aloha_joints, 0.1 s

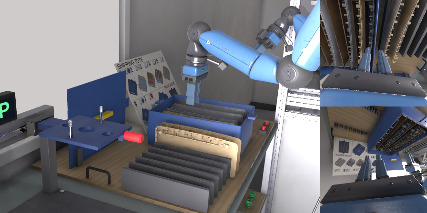R joints 3 7 116 33 -95 -45, 538 -121 307, 40 53 -75, -79 61 0, 16. L joints 5 16 94 0 -108 7, 535 254 204, 4 1 -100, -21 98 0, 20. Torso joints 825. Base. Camera -178 1218 549, 63 -71 -30, -74 -67 3
[0.083, 0.284, 1.642, -0.007, -1.889, 0.123, 0.22, 0.061, 0.122, 2.022, 0.584, -1.664, -0.779, 0.17, 0.825, 0.000, 0.000, 0.000]

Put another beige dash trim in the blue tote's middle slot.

[0.168, 0.132, 1.847, -0.004, -1.930, 0.020, 0.22, 0.061, 0.122, 2.021, 0.584, -1.664, -0.780, 0.17, 0.825, 0.000, 0.000, 0.000]
